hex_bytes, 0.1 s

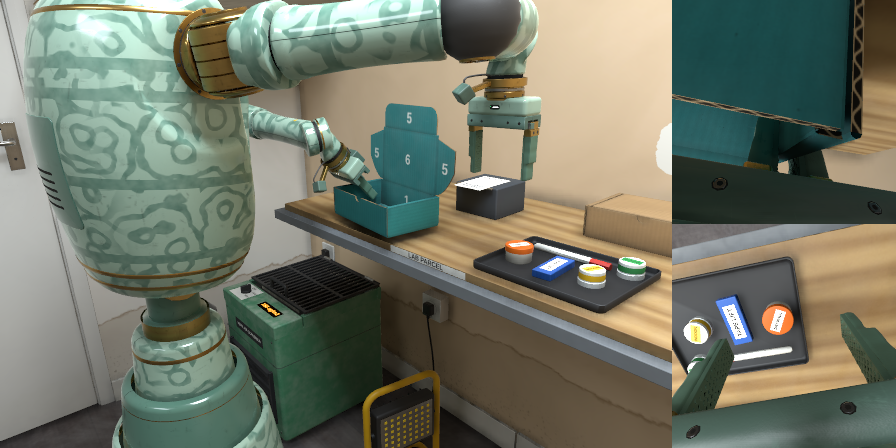R 272 198 856, -1 100 -1, -62 0 79, 90. L 66 324 1214, 58 74 34, -50 -1 87, 9. Base. Camera 396, -2 31 95, 100 5 0

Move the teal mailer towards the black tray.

8008008008008008002E3800800800800800800FFF7EC70A7EB
